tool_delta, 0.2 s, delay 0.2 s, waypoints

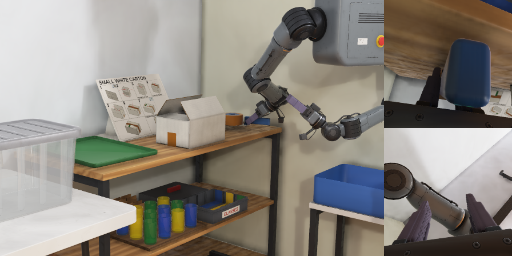R 398 322 2342, -79 -61 4, -5 0 -100, 60. L 294 507 2883, -67 64 36, -49 -2 -87, 26. Base. Camera 551, 0 19 98, 100 -1 0

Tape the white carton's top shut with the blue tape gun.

R500499501499500499500 L441507435507474551474 B500500500
